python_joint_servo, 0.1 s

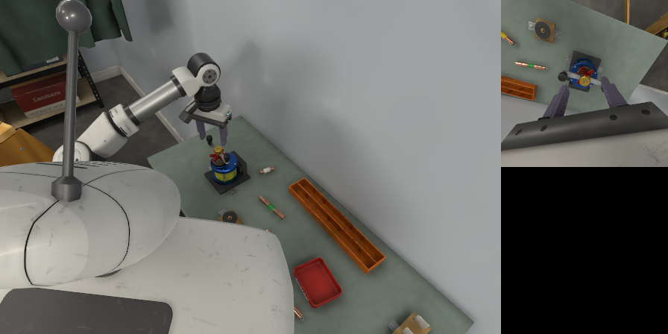R joints -55 107 67 102 67 108 144, 687 7 209, 0 0 -100, 30 95 0, 60. Torso joints 562. Camera 28 -186 826, 67 8 -74, 11 -99 -1
arm.servo_j([-0.966, 1.869, 1.170, 1.785, 1.177, 1.877, 2.506])
arm.gripper.move(0.060)
torso.move(0.562)

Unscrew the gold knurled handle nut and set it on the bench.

arm.servo_j([-0.979, 1.895, 1.206, 1.786, 1.170, 1.843, 2.578])
